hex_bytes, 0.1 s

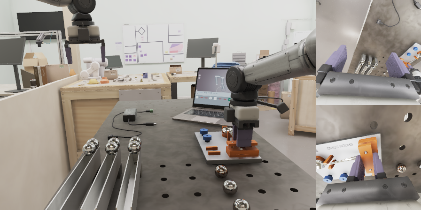R 226 255 644, 0 100 0, 1 0 -100, 23. L -233 20 808, 0 100 0, 97 0 24, 94. Base. Camera 1262, -1 22 98, 100 4 0

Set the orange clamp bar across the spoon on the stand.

8027FC820800800800D90800800800800800800000800800800
